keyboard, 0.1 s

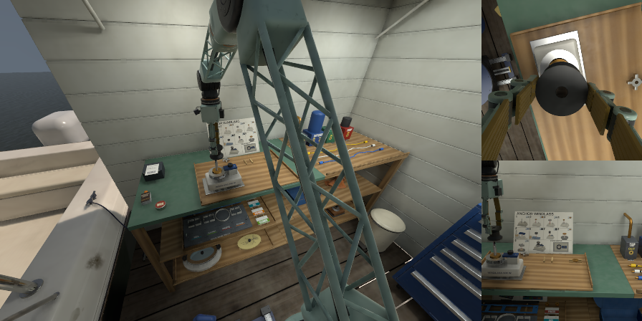R -141 434 796, 1 100 1, 3 -1 100, 78. Base. Camera 722, 0 55 83, 100 0 0

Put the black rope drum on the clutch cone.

> s1 x12
